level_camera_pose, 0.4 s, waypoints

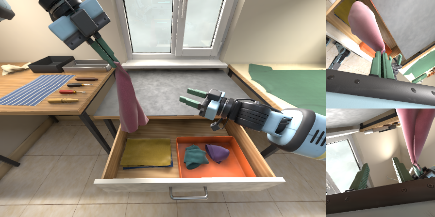R 91 248 341, -81 6 58, -58 0 -81, 55. L -143 116 321, 42 90 14, 66 -41 63, 3. Base. Head 0 43. Camera 612, 0 68 73, 100 0 0
R523562335419506558442500419055 L464529330542590514566459563003 B500500500 E500500

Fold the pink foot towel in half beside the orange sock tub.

R523562335419506559441499419055 L464527330550586513548460578000 B501500500
